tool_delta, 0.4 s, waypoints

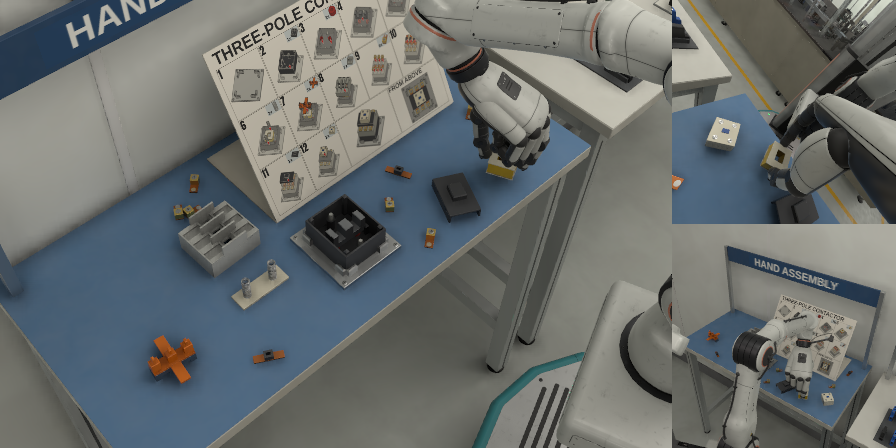R 278 1059 976, 0 100 0, 92 0 -39, 24, tips 22 35 177, 22 98 178, 9 62 96, -14 58 85, -30 57 77. Base. Camera 1115, 0 79 62, 100 0 0

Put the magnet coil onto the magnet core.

R500500498500500500485t500506498i500496499m500501499r499502498l501500499 B500500500
